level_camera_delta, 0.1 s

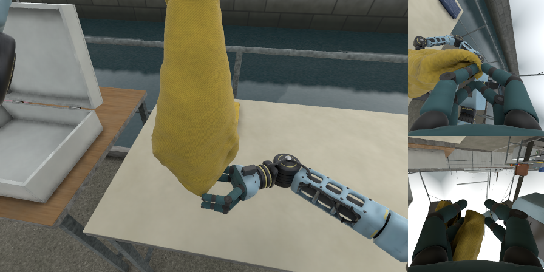R 0 412 230, -95 -4 -30, 30 0 -95, 28, tips 19 -22 131, 19 23 131, -19 23 131, -19 -23 131. L -40 -36 290, 72 42 -54, 9 -84 -54, 0, tips 20 15 130, 19 -1 130, -19 -5 131, -19 4 132. Base. Head 9 45. Camera 595, 0 70 71, 100 0 0

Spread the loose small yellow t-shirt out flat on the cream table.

R500500500500500500491t500505500i500494500m500494500r500506500 L500500500t499480491i500528479m500532477r500468477 E500500
